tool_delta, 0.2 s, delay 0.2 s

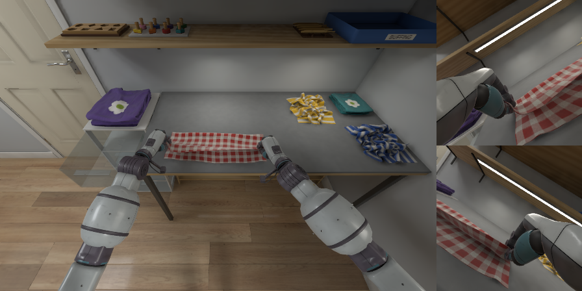R 210 639 545, -10 78 62, -12 -63 77, 0, tips 20 49 153, 31 64 155, 6 62 153. L -258 640 584, 11 78 61, -12 62 -77, 0, tips 17 -52 153, 31 -61 154, 5 -67 155. Base. Head 0 49. Camera 1494, 0 75 66, 100 0 0

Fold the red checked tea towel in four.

R499499501500500500500t507539481i496471486m501489493 L500500502500500500500t509462481i496525487m502514493 B500500500 E499500
